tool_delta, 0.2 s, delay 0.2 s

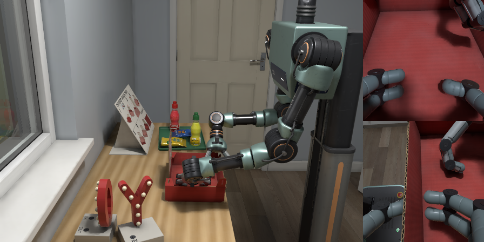R 158 691 1364, -2 73 -68, -100 -1 2, 18, tips 0 -27 130, 12 9 131, -12 9 131. L 56 721 1310, 5 64 76, 99 4 -10, 45, tips 0 32 129, 12 -30 130, -12 -31 131. Base. Camera 1485, 0 32 95, 100 -1 0

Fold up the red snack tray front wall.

R494502507500500501482t500515494i500492495m500492495 L490508509496500496502i500501501m500497505
